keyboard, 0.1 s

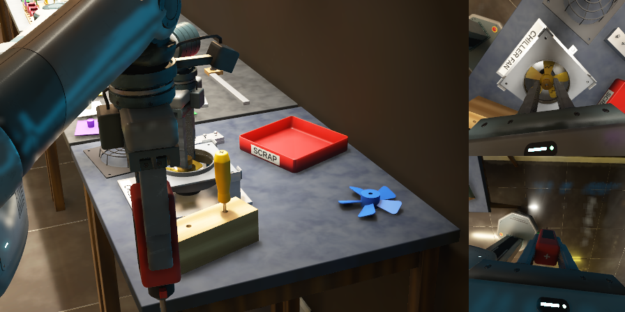R -96 420 685, 1 100 0, 23 0 -97, 42. L -128 691 1483, 0 100 0, 30 0 96, 36. Base. Camera 777, -1 42 91, 100 3 0

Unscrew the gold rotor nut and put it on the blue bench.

R> x10 L> x36
